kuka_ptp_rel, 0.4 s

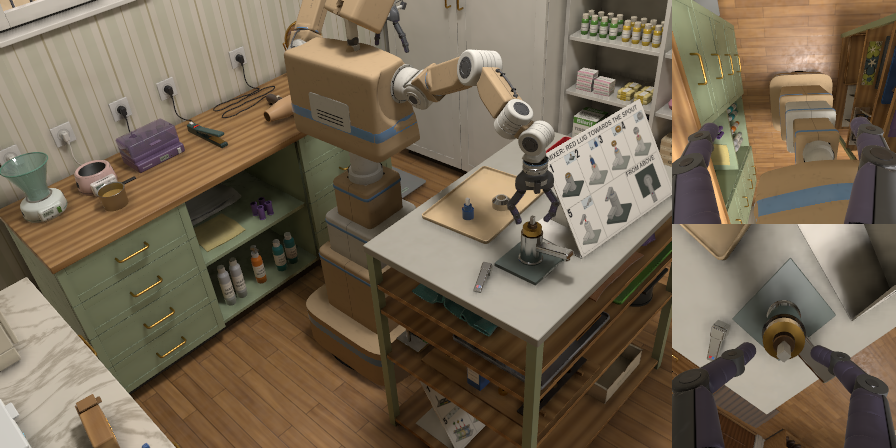R joints 17 126 -130 63 35 58 143, -115 -760 1000, 0 0 -100, 70 -72 0, 54, tips 0 -36 146, 0 34 146. L joints 145 12 -103 98 -83 51 -97, 321 128 1147, 0 0 -100, 0 -100 0, 126, tips 0 75 146, 0 -74 147. Torso joints 477. Base. Camera -1322 -1505 2035, 49 65 -58, 72 -68 -14

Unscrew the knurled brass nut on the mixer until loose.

R: PTP_REL {A1 1.09, A2 -2.19, A3 -0.31, A4 0.54, A5 -2.16, A6 -2.30, A7 0.54}
R: GRIP(59.9)
R: SET_thumb({thumb_x 0.0, thumb_y 0.4, thumb_z -0.5})
R: SET_index({index_x 0.0, index_y -0.1, index_z -0.4})
L: PTP_REL {A1 0.00, A2 0.04, A3 0.02, A4 0.05, A5 0.00, A6 -0.01, A7 0.02}
